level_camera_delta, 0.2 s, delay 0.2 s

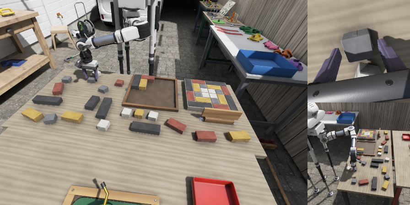R -401 569 855, -1 100 1, -100 -1 10, 64. Base. Camera 1405, 4 68 74, 100 -6 0

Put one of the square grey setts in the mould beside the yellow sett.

R500500500500500500460
